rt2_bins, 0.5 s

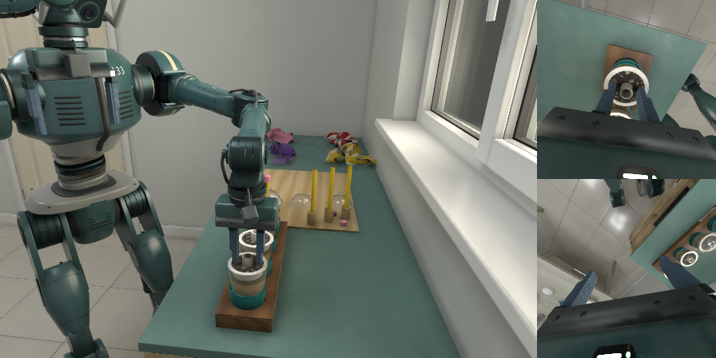R 350 -121 392, 0 0 -100, 0 100 0, 110. L 568 69 134, -1 0 -100, -80 -60 0, 36. Base. Camera 1018 -344 530, -65 67 -36, 72 70 1

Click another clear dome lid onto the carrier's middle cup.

0 128 128 128 128 128 128 0 124 147 157 128 128 133 172 128 128 128
